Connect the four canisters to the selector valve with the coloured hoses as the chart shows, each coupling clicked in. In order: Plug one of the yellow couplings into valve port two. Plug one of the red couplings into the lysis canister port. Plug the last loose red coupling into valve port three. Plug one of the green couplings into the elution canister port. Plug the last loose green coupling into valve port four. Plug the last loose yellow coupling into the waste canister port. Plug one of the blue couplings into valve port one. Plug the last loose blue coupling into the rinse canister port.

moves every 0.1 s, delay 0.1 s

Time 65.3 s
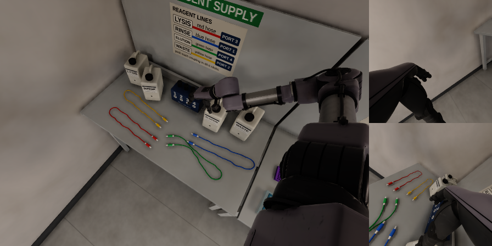C561 R519675371500600500416500554096t515488623i526605624m505606625r484606622l460602603e608591329 L352658203500600500584500446096t515512623i526395624m505394625r484394622l460398603e443636162 E443561

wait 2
Lr501511501l500502501
Lr504542494l505524507
Lr505563467l511553495
Lr503550447l512560467
Lr501521458l507537454
Lr500503480l501510466
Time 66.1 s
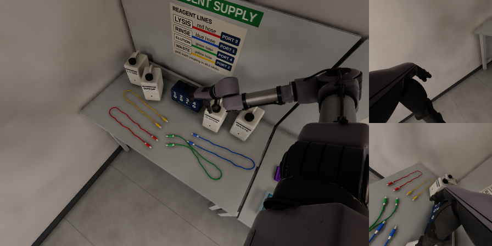C561 R519675371500600500416500554096t515488623i526605624m505606625r484606622l460602603e608591329 L352658203500600500584500446096t515512623i526395624m505394625r489460580l473461586e443636162 E443561

Lr500501493l499498485
Lr500500495l500499494
R500499498503498498500 L504505496501503500500t500497501i500503501m500504500
R500498495508496494500 L511512489503508499500t500493501i499507501m500507500
R501497489513493490500 L521522480504511499500t500490501i499510501m500510500
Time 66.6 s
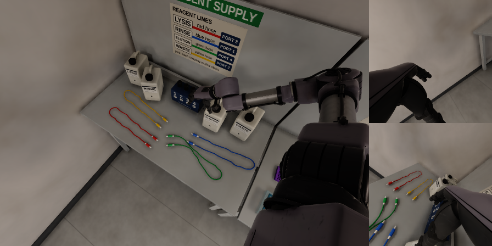C561 R520675371502600504415500552096t515488623i526605624m505606625r484606622l460602603e608593327 L353660202500600501582501443096t515511623i526396625m505396625r489460567l473462560e444636156 E443561

R502494483519490488500 L530530472504513499500t500489500i499510500m500511500
R504492479523488486500 L536537468505514498500t500490500i499510500m500511500
R505491475523488487500 L537539466505513498500t500490500i499510500m500511500
R505490474523488488500 L536538465504511498500t500489500i499510500m500511500
R507489474523489489500 L537538467504511498500t500489500i499510500m500511500
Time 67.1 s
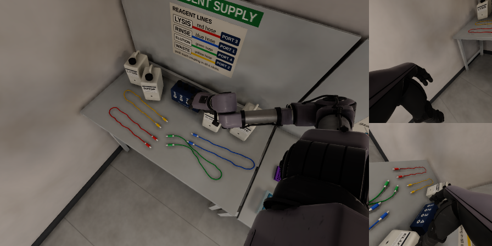C561 R522670362519588543406504535096t515488623i526605624m505606625r484606622l460602603e613614309 L370678186504600508566504425066t515494624i524414626m505413625r489460566l473462560e458631125 E443561

R507489473523489491500 L537538467504510498500t500489500i499510500m500511500
R508489472523489492500 L536538466503509498500t500490500i499511500m500510500
R509489471522490492500 L536538467503508498500t500490500i499511500m500510500
R509489471522491494500 L536537467503507498500t500491500i499506500m500505500
R509488471521491495500 L537538467502506498500t500497500i500505500m500505500
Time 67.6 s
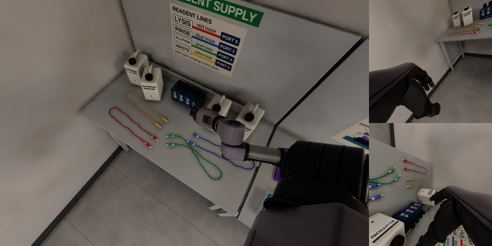C561 R526662348519558579402507519096t515488623i526605624m505606625r484606622l460602603e615630273 L391699168508599513552507415033t515478624i522430626m505430625r489460566l473462560e467622109 E443561

R509488472518491496500 L536538469501504499500t500497500m500504500
R509486468515492497500 L536538468t500498499i500504499m500502499
R511483462510495498500 L537538468t501488497i499507498m500505498r500500498l500500498
R511482461505497499500 L534534470t500498500i500500499m500501500r500500499l500500499
R509483467 L527527476t500496500i500502500m500502500
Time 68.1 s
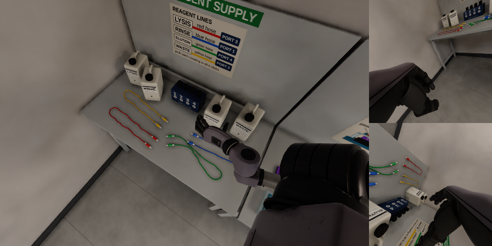C561 R531653331512534593401509509096t515488623i526605624m505606625r484606622l460602603e621621248 L411720150510599514548507413017t516469623i522438624m505436624r489460565l473462559e475622106 E443561

R506487477 L518519484t500492498i500504499m500505499r500500497l500500498
R504493487 L510510491t500503501i500498501m500499501r500500501l500500501
R501497495 L504504497m500497501
hold
R500500499
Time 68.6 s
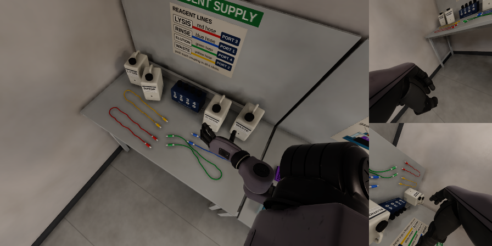C561 R534648322511533594401509508096t515488623i526605624m505606625r484606622l460602603e620617236 L418727144510599514548507413021t515471624i522435625m505435625r489460566l473462559e478623106 E443561

hold
R500500500 L500500500
E508501
E529503
E558505
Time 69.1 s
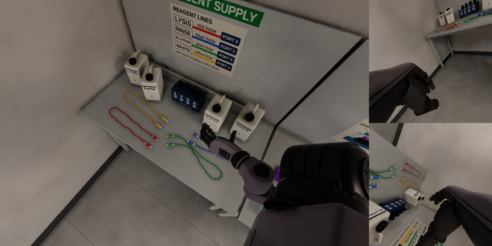C561 R535648321512533594401509510096t515488623i526605624m505606625r484606622l460602603e621617234 L417727145510599513546507412023t515472625i522434626m505434625r489460566l473462560e475623107 E444561

E590508
E619511
E638513
E649514
E649514
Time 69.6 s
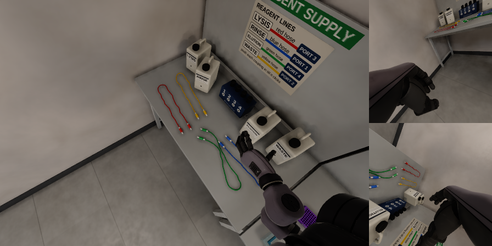C564 R577647290560533572421509561096t515488623i526605624m505606625r484606622l460602603e602616170 L382726204516599506492507401023t515472625i522434626m505434625r489460566l473462560e411622141 E476564

E639513
E619511
E590509
E556505
hold
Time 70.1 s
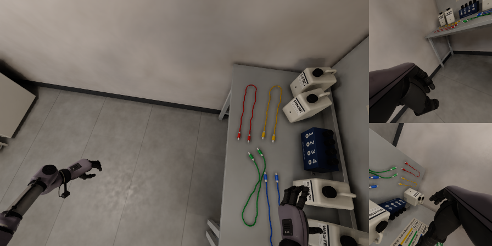C568 R594646232592533519476509597096t515488623i526605624m505606625r484606622l460602603e540615122 L389725285516599495432507427023t515472625i522434626m505434625r489460566l473462560e372621217 E514568

hold
hold
hold
hold
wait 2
B502498495
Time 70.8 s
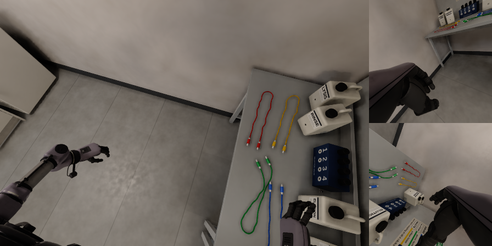C568 R594646226593533513483509598096t515488623i526605624m505606625r484606622l460602603e533615120 L392725292516599494428507431023t515472625i522434626m505434625r489460566l473462560e371621225 E518568

B505492484
B508486471
B511480459
B515474448
B517470439
